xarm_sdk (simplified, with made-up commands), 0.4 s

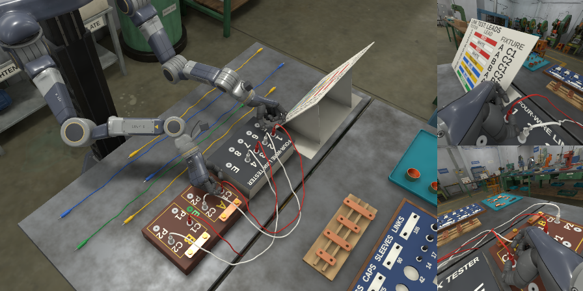R 746 -39 90, 58 42 -69, 59 -81 0, 16, tips 17 26 106, 17 69 108, 6 44 77, -10 40 66, -21 39 60. L 738 249 114, 66 -29 -69, -40 -92 0, 16, tips 17 -26 106, 17 -69 108, 6 -44 75, -10 -40 66, -21 -39 60. Base. Camera 1149 -499 1058, -42 46 -78, 74 67 -1
right.set_servo_cartesian([745.6, -39.2, 89.8, 179.9, -46.1, 36.3])
right.set_gripper_position(141)
right.move_thumb(16.6, 25.6, 106.3)
right.move_index(17.0, 69.4, 107.9)
right.move_middle(6.1, 43.7, 76.5)
right.move_ring(-9.8, 40.2, 66.0)
right.move_little(-21.1, 38.9, 59.7)
left.set_servo_cartesian([738.4, 248.7, 114.4, -179.9, -46.1, -23.8])
left.set_gripper_position(138)
left.move_thumb(17.4, -26.1, 106.1)
left.move_index(16.9, -69.3, 108.2)
left.move_middle(6.1, -44.1, 75.3)
left.move_ring(-9.7, -40.4, 66.3)
left.move_little(-21.0, -38.9, 59.9)
base.move(0.0, 0.0, 0.0)

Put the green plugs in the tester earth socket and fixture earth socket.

right.set_servo_cartesian([701.8, -74.2, 119.8, 179.3, -44.9, 37.3])
right.set_gripper_position(102)
right.move_thumb(17.6, 28.2, 106.3)
right.move_index(17.4, 64.3, 107.5)
right.move_middle(6.4, 43.8, 74.5)
right.move_ring(-9.9, 40.1, 65.9)
right.move_little(-20.8, 38.8, 59.7)
left.set_servo_cartesian([694.9, 283.0, 143.5, -178.9, -45.0, -25.5])
left.set_gripper_position(102)
left.move_thumb(17.4, -27.6, 106.1)
left.move_index(17.2, -64.2, 107.1)
left.move_middle(6.1, -44.0, 74.3)
left.move_ring(-9.7, -40.5, 66.2)
left.move_little(-20.8, -38.8, 59.9)
base.move(-0.1, 0.0, 0.0)
